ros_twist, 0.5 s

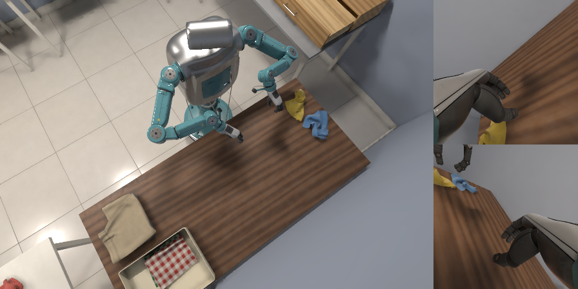R 469 -96 203, 19 10 -98, 84 49 22, 40, tips 15 19 125, 21 74 126, 4 75 126. L 437 204 203, 8 2 -100, -98 -18 -8, 36, tips 15 -21 124, 21 -72 125, 4 -73 125. Base. Camera 766 -425 1487, -24 16 -96, 56 83 0

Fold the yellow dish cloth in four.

right_twist: {linear: {x: 0.000, y: 0.000, z: 0.000}, angular: {x: 0.00, y: 0.00, z: 0.00}}
right_gripper: {position: 0.040}
right_thumb: {thumb_x: 0.000, thumb_y: 0.000, thumb_z: 0.000}
right_index: {index_x: 0.000, index_y: 0.000, index_z: 0.000}
right_middle: {middle_x: 0.000, middle_y: 0.000, middle_z: 0.000}
left_twist: {linear: {x: 0.000, y: 0.000, z: 0.000}, angular: {x: 0.00, y: 0.00, z: 0.00}}
left_gripper: {position: 0.036}
left_thumb: {thumb_x: 0.000, thumb_y: 0.000, thumb_z: 0.000}
left_index: {index_x: 0.000, index_y: 0.000, index_z: 0.000}
left_middle: {middle_x: 0.000, middle_y: 0.000, middle_z: 0.000}
cmd_vel: {linear: {x: -0.017, y: 0.240}, angular: {z: -0.005}}
